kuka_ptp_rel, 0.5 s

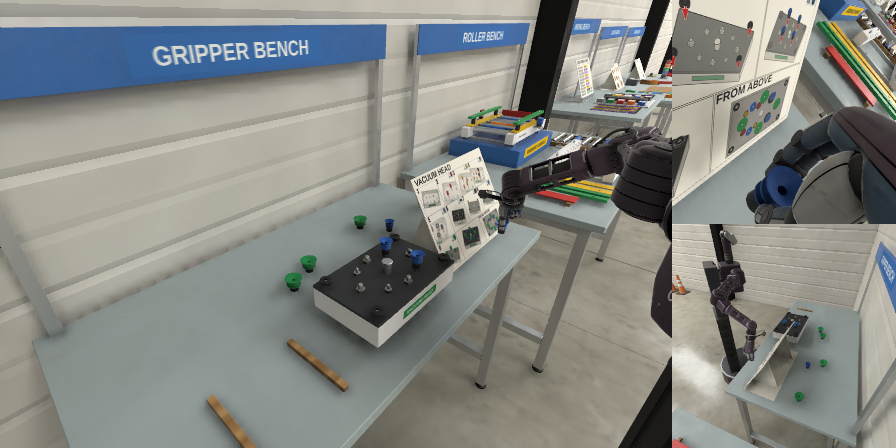R joints 96 132 -125 86 -136 60 -77, -21 -674 89, -1 -1 -100, -55 -83 1, 17, tips 13 23 104, 20 52 105, 5 53 104, -8 34 50, -18 33 46. Torso joints 746. Base. Camera 556 276 635, -5 -88 -47, -100 7 -3

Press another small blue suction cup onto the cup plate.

PTP_REL {A1 -6.33, A2 2.54, A3 5.33, A4 20.36, A5 -6.04, A6 -0.12, A7 -3.96}
GRIP(1.4)
SET_ring({ring_x 0.1, ring_y 0.9, ring_z -1.6})
SET_little({little_x -0.4, little_y 0.9, little_z -1.6})
